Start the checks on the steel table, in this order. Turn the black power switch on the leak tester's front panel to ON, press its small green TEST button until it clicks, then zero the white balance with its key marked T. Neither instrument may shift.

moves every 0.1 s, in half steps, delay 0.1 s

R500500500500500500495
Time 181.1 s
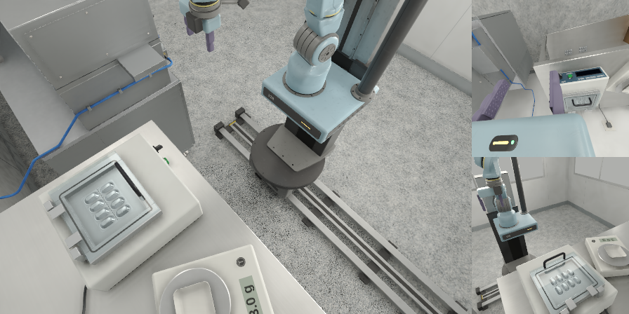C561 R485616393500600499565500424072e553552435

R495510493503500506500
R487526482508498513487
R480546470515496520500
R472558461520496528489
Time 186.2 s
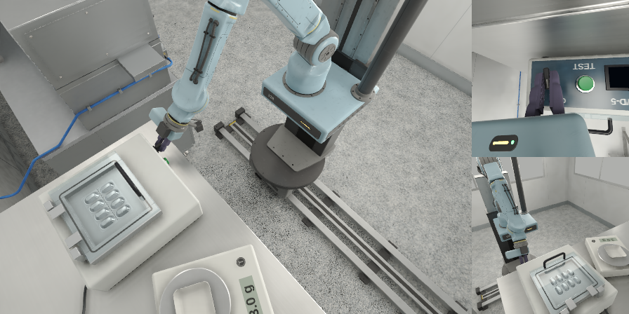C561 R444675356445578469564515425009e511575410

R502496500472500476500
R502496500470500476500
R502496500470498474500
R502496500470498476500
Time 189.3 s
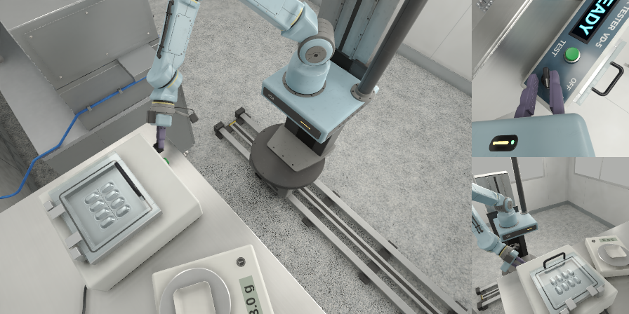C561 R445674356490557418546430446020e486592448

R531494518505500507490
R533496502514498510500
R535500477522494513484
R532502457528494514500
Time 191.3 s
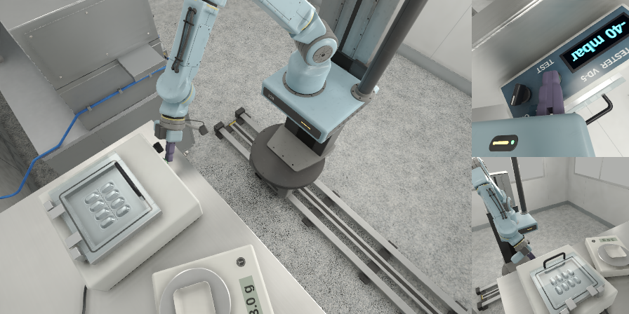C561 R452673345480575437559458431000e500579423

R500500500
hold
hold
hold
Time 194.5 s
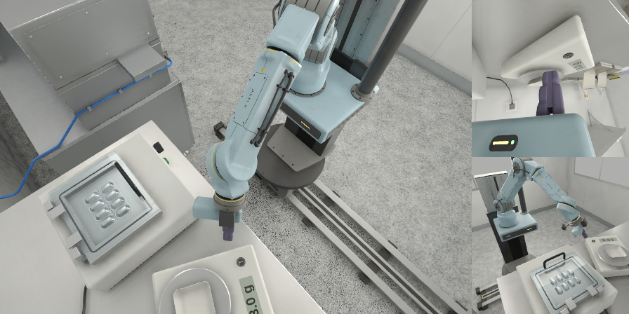C561 R496661284494583445599499488000e536582377

R528536440e525548448
R519534463e523536463
R510520484
R501508496
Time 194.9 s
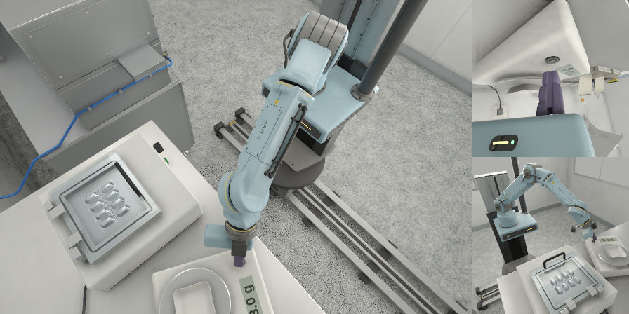C561 R502668273494583445599500489000e541592366

R500500500500500500500
hold
hold
hold
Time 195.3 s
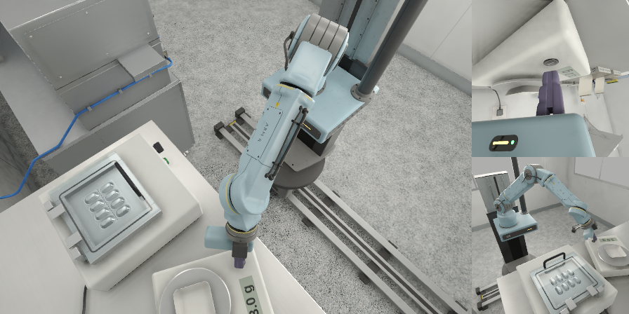C561 R502668273494583445599500489000e541593366

R502504500
R506506499
R506508499
R504510499
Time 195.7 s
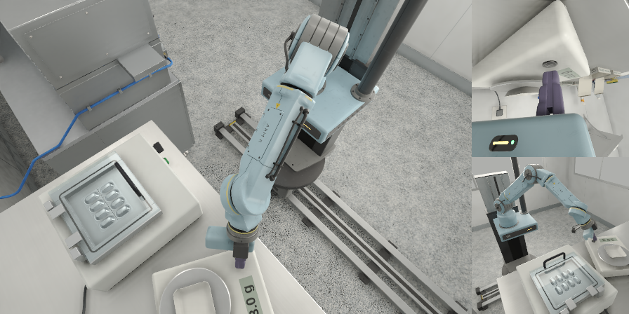C561 R503669273494583445599500489000e541593365

R500512500
R500510500
R500508500
R500508500
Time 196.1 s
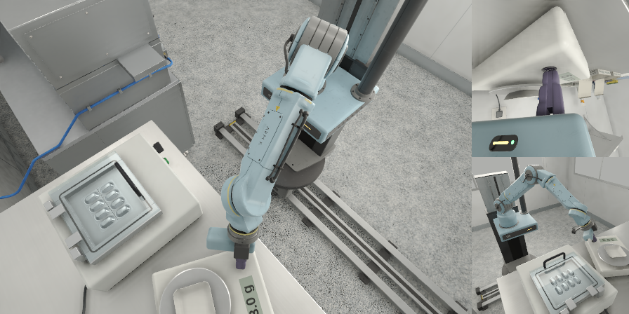C561 R503671272494583445599500489000e541594365

R500500500
hold
hold
hold
hold
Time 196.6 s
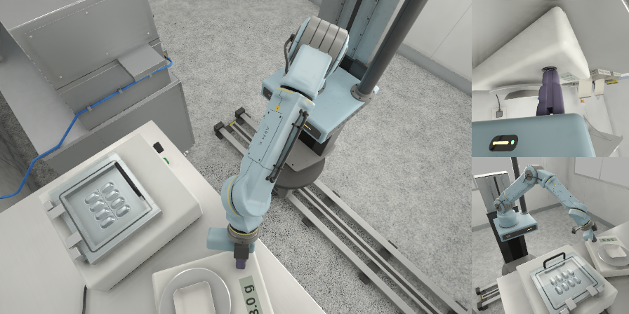C561 R503671273494583445599500489000e541594365

hold
R500494500
R500484500
R500472500
R500466500
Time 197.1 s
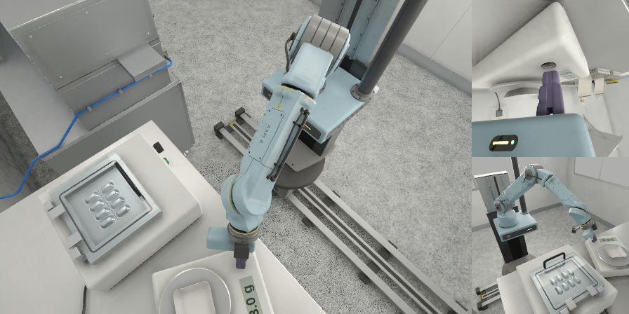C561 R503669273494583445599500489000e542593365

R498476500
hold
hold
R502470514498500500519
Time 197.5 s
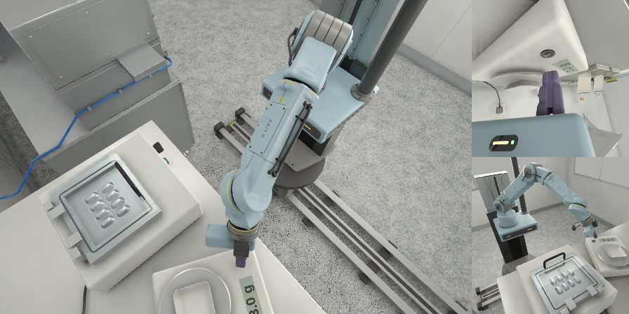C561 R503665273494583445599500489000e543591366

R504440530498500500540
R506430546500500500540
R507442552502500500540
R508446557500500500540
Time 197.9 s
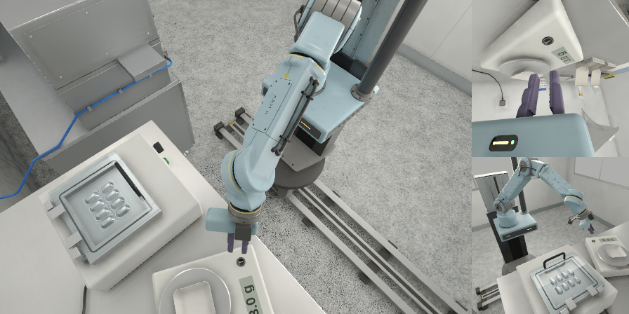C561 R504654280494583444599500489025e545584372

R506448560500500500540e508448557
R505460548
R503472534
R502484518
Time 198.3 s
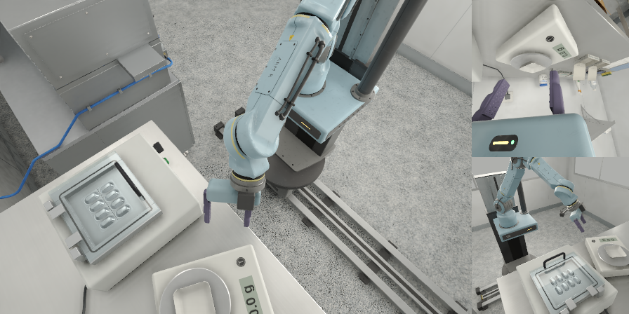C561 R505644291494583444599500489072e547573383

hold
hold
hold
hold
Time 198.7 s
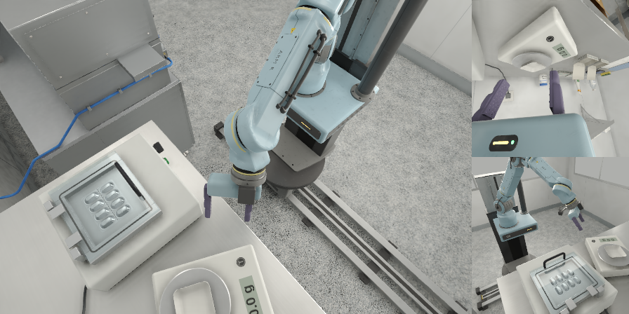C561 R505643293494583444599500489072e548571385

hold
hold
hold
hold
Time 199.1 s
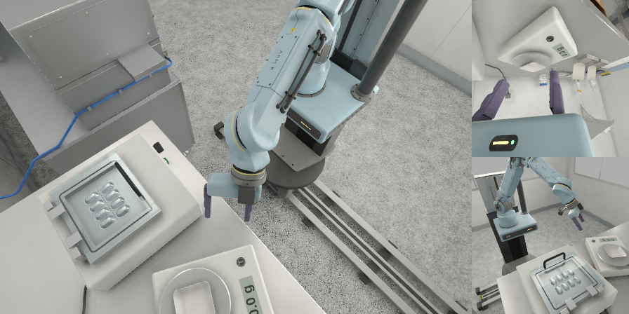C561 R505643293494583444599500489072e548571385

hold
